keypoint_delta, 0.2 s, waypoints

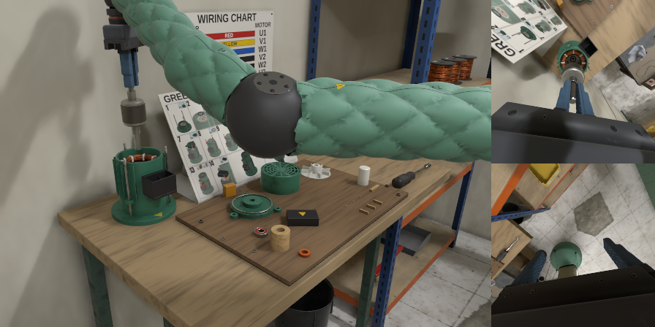R 900 163 1300, 0 100 0, 96 0 29, 110. L -254 170 897, 0 100 0, -20 0 -98, 12. Base. Camera 1296, 0 38 93, 100 0 0

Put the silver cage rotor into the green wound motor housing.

R500500500 L500496500503500511499500488 B500500500
